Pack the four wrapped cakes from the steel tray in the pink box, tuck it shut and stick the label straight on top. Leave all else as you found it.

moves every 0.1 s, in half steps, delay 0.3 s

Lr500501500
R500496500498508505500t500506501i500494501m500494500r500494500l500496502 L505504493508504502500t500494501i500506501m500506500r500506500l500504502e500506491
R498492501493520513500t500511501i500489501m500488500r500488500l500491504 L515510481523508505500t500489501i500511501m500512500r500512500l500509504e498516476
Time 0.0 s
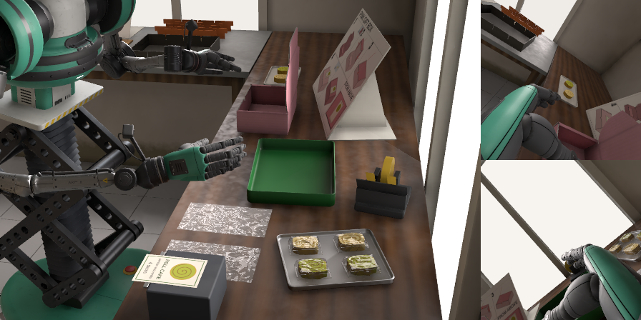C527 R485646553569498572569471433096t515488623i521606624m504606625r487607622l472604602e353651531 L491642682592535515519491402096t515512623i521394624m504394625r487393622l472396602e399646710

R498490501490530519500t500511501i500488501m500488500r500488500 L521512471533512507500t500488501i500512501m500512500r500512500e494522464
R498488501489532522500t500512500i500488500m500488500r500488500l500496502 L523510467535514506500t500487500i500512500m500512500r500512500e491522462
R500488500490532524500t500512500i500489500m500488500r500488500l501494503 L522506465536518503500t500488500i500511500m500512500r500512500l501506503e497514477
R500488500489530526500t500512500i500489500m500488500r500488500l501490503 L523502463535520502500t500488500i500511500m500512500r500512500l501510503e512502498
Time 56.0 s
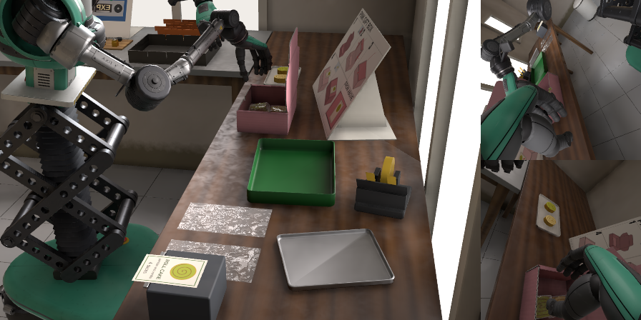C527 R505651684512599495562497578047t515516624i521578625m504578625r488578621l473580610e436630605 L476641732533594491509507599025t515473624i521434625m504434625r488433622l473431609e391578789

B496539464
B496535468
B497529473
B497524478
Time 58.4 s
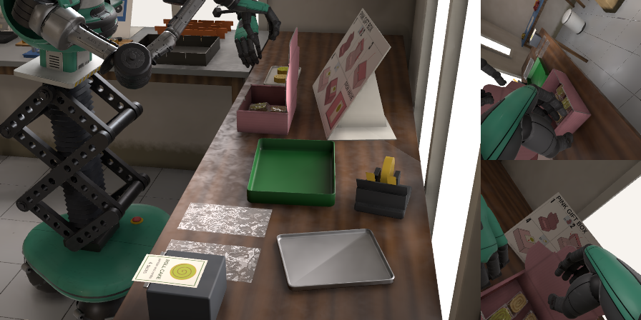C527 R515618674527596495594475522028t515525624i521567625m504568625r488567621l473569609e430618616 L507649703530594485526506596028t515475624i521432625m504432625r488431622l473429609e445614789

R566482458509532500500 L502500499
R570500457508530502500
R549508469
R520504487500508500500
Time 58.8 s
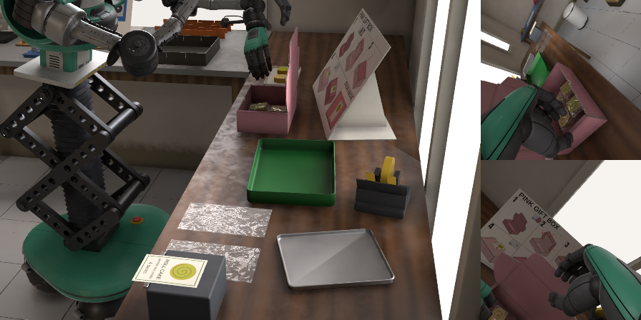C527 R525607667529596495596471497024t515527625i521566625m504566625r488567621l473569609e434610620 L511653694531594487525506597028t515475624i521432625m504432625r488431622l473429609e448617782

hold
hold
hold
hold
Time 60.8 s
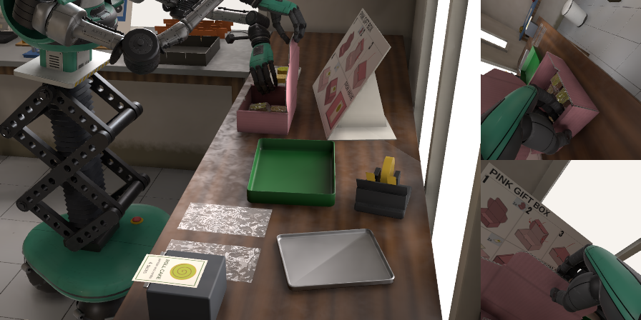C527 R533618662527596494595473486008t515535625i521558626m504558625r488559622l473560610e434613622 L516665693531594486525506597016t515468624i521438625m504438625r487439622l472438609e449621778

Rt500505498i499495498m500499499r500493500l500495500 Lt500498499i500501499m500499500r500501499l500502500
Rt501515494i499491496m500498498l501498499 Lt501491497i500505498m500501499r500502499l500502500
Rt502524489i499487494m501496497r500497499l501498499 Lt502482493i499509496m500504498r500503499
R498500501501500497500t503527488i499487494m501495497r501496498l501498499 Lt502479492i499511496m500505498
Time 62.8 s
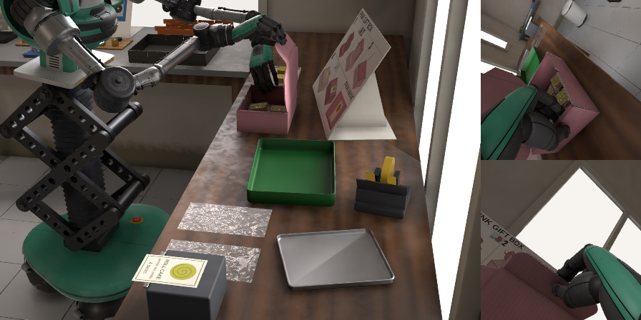C527 R525622664589543482543410497000t515540624i520552626m504552625r487552623l472555610e415635610 L516665693531594486525506597005t515462624i521443625m504442625r488443622l472445609e449621778

R496530500496500475500
R496532500498502479500t501518493i498490496m500496498r501495498l501498499
R497532499498500488500t500506498i499496499m500499499r500499499l500501500 Lt501486495
R497530499500500496500t500499500i499500500m500501500r500501500 Lt502485494
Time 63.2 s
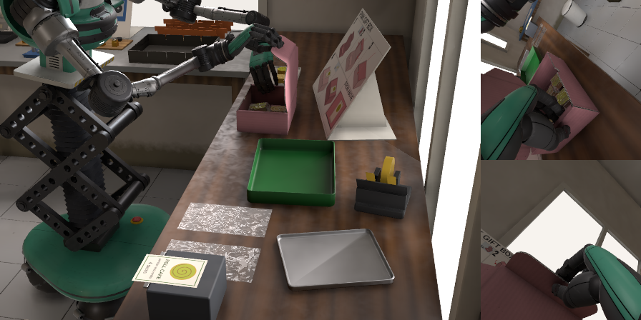C527 R523625664595525481526403501000t516540624i523552626m504552625r488552622l473553610e413637610 L515665693531594486525506597005t515463624i521443625m504443625r488443622l472445609e449622778

R499530498t500499500i500501500m500501500r500502500l499503501 Lt502484494i499509497m500505498
R499532498t500498500i500501499m500501500r500502500l499503500
R502532499t500497500i500501499m500502500r500502500l500504500
R505534497t500494500i500505499m500505500r500507500l500508500
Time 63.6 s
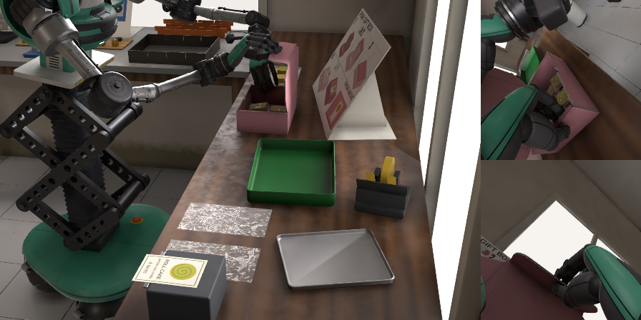C527 R522630665597517481518402502001t516539624i522556627m504555625r488553622l473554610e412638611 L516665693531594486525506597005t516462624i521443625m504443625r488443622l472445609e449622778

R510536497t500490500i499510498m500510499r500512499l500507500
R512532496t499493500i499509498m500509499r500512499l501507500
R510522497i498505498m500505499r500506499l500507500 Lt501485495i500509497
Rr500501500l500505500
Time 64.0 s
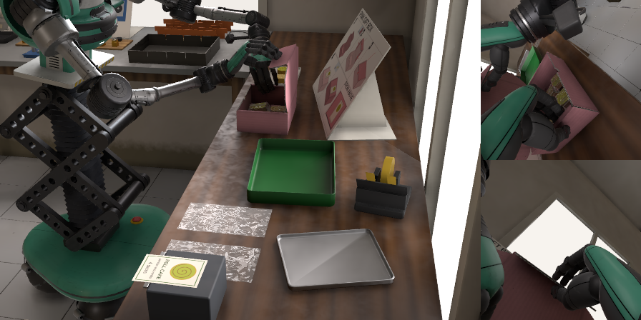C527 R522636665597517481517402502016t516533624i523564626m504564626r487561622l473562610e412639613 L515665693531594486525506597005t515462624i520443625m504443625r488443622l472445609e449622778

Rt500499500i498497499m501497499r500498500
Ri499495500m501496499
Ri500494500m501494499 Lt501487495i500508497m501504498
Ri500494500m500494499r500498500
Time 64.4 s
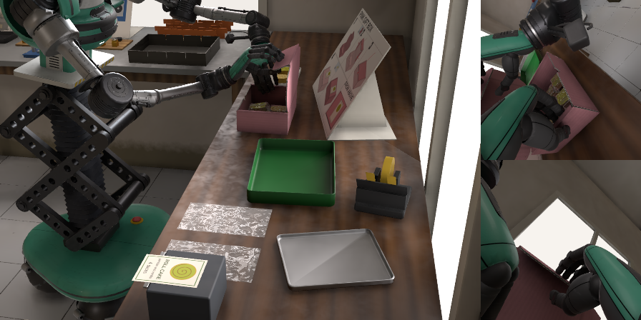C527 R523638664597517481518402502027t515529624i521571625m504571626r487568622l473568610e413639614 L515665693531594486525506597005t515462624i521443625m504443625r488443622l472445609e449622778

Ri500494500m500493499r500498500 Lt501488496i500507497
Ri500494499r500499500 Li499507498
Ri500494499m500493498
R501502497t500499500i500496499m500495498r500502500l500501500 Lt501489496i499506498r500503499
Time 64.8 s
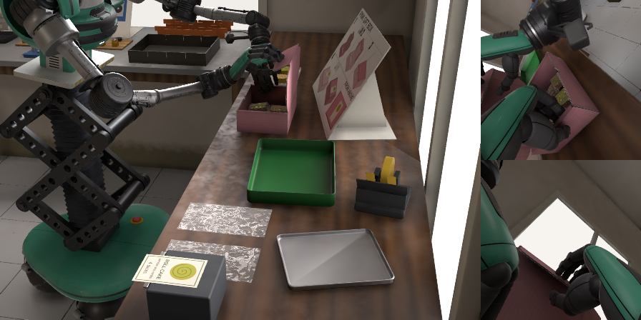C527 R523638664597517481518402502025t515528624i520568625m504569626r487566622l473568610e413639614 L516665693531594486525506597005t516463624i521443625m505443625r488443622l472445609e449622778

R497482499 Lt500496499i500502499m500501500r500501500
R489456501m500496499 Lt500501500i501500500m500499500r500499500
R464438506i501498500e490496473 Lt500501500i501499500r500499500l500498500
R439434510 L498496501t500502500i500498500m500498500r500498500l500497500
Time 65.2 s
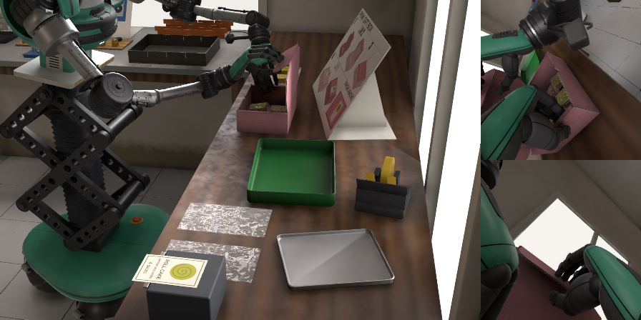C527 R523637664597517481518402502023t515528624i520566625m504566624r487567622l473569610e412639613 L515665693531594486525506597006t515463624i521442625m505442625r488443622l472445609e449622778

R439446506507500510500i501501500m500501500 L490470503t500502500i500497500m500497500r500497500l500497500e499484514
R455460497514500522500i500502500m500503501 L482440505498498501500t500505500i500495500m500495500r500494500l500494500e499474523
R473470487519498531500 L487436505494488506500t500507500i500494500m500494500r500492500l500491500
R482474480522496532500 L493458504491476512500
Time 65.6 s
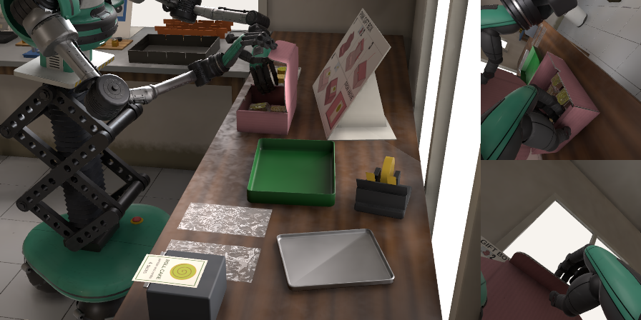C527 R515626666596518481519402502021t515528624i521564625m504563624r487567622l473569610e409640608 L515665693531594486525506597010t515465624i521440625m504441625r488441622l472443609e449620779

R489478472524496532500 L501472506488468516500l500493500
R491478466524496532500 L502474508486466517500
R494480460523496531500e499484473 L506470511484464518500r500500499
R497480456525496530500 L507468512484466518500
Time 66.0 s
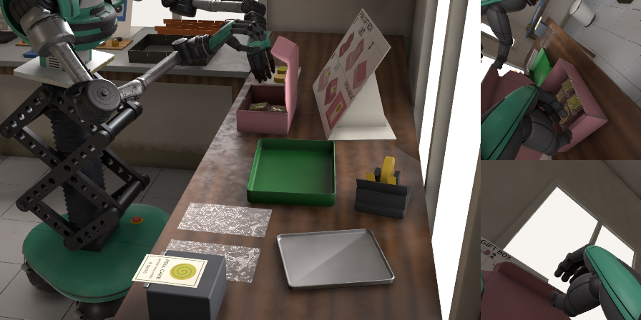C527 R509620662589543488542410487023t515528624i521566625m504566625r487567622l473569610e405640604 L513654694527595485511512599023t515472624i521434625m504434625r488433622l472433609e447617784

R500484450525496530500 L510466515484466516500
R504486448527494529500 L510466515484466516500
R508490443527492529500 L513464516484466518500
R511494440529492528500 L513462516484468518500
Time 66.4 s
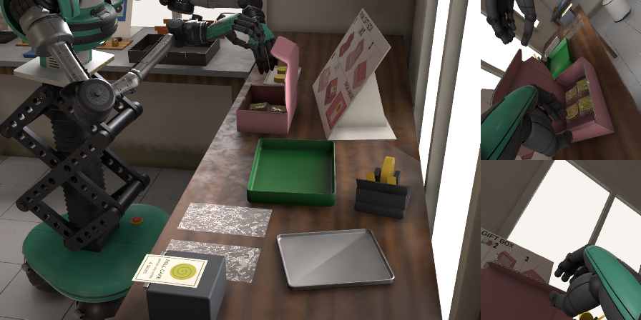C527 R508617655580560498558423475023t515528624i521566625m504566625r487567622l473569610e405637598 L514648696520596481488522597023t515472624i521434625m504434625r488433621l472431609e445615788

R516500437529492528500e492470461 L516462516484468516500
R520504437529490525500e492468461 L518462517484468516500
R526510438529488525500 L521462518484466516500
R528516439529486523500 L520464516482468517500
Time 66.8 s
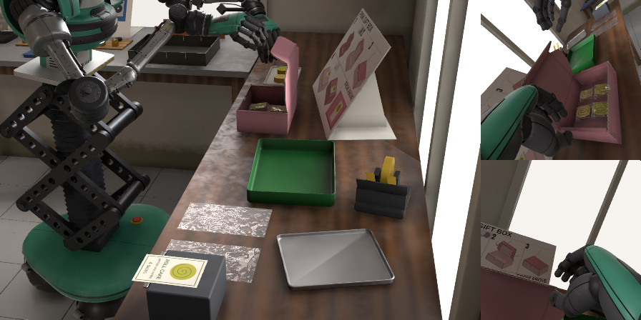C527 R509616644566574515573442465023t515528624i521566625m504566625r487567622l473569610e403632591 L516641699514595474463530588023t515472624i521434625m504434625r488433621l472431609e442613791

R532524442529486523500 L523464517482468517500
R535532442530486522500 L525466516483468518500
R539542447532484521500 L526468515483468518500
R541546455528482519500 L527472513482468517500
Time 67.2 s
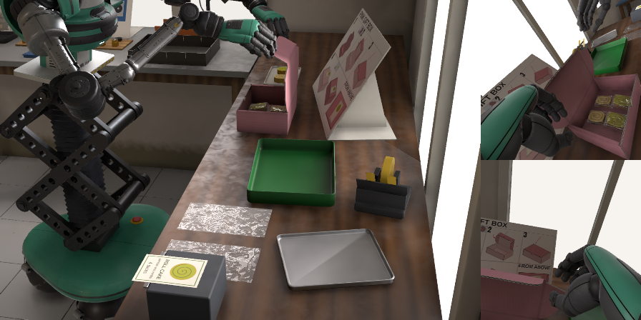C527 R514619632550579535585463463023t515528624i521566625m504566625r487567622l473569610e402627585 L520633702510593465440534573023t515472624i521434625m504434625r488433621l472431609e441611794

R529532470519488510500 L528476510482468517500e503490501
L530480509480470518500
L532484508481470519500
L532490505481470519500
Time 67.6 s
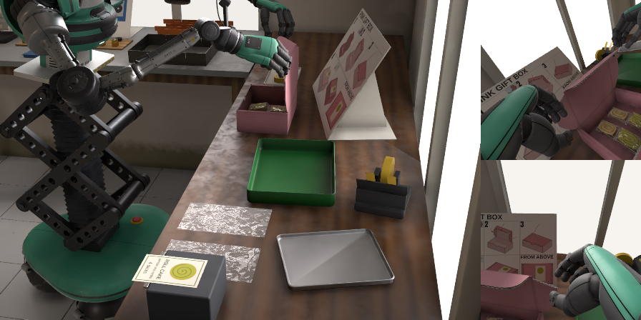C527 R522628623534576556593483467023t515528624i521566625m504566625r487567622l473569610e405624585 L525627705508589455422534552023t515472624i521434625m504434625r488433621l472431609e441609794

L533496498481470519500
L536504494481470519500
L536512492481470519500
L535516490481472519500
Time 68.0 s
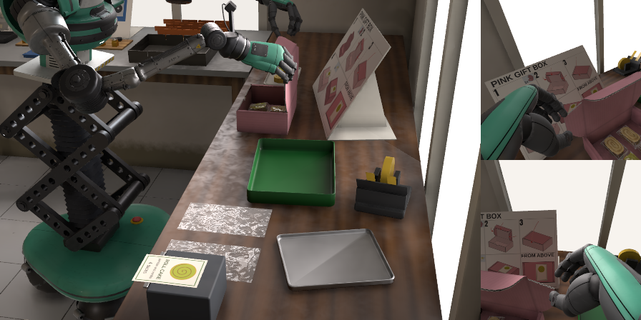C527 R522628622533575557593483467023t515528624i521566625m504566625r487567622l473569610e405624585 L533624706506582443407526527023t515472624i521434625m504434625r488433621l472431609e443610792

L523512492487482514500
hold
L500500500
hold
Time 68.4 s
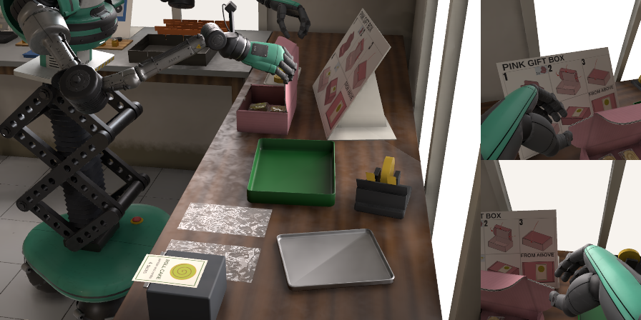C527 R522628622533575557593483467023t515528624i521566625m504566625r487567622l473569610e405624585 L539626704507575435402517508023t515472624i521434625m504434625r488433621l472431609e446613788

hold
hold
R507520517 L497524486500500496500
R513540532499502498500 L493548470498500492500
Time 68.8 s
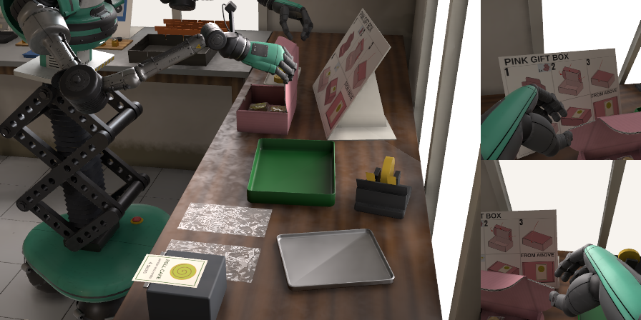C527 R522628622533575557593483467023t515528624i521566625m504566625r487567622l473569610e405624585 L540626703507575434401516507023t515472624i521434625m504434625r488433621l472431609e446613787

R516548539 L495556462499500494500
R516538530 L502542465
R510522519501500497500 L502522478
hold
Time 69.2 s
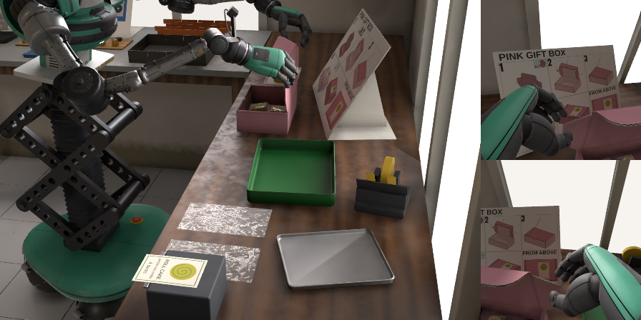C527 R524634627534575557593483467023t515528624i521566625m504566625r487567622l473569610e406627588 L539634699510574434402519507023t515472624i521434625m504434625r488433621l472431609e445617786

hold
Rt500502500i500499500m500498500r500497500l499497500 Lt500498500i500503500m500502500r500502500l500503500
R500500500t500504500i500496500m500495500r500494500l499495500 Lt500496500i500505500m500505500r500504500l500505500
Rl500495500 Li500505500l500505500
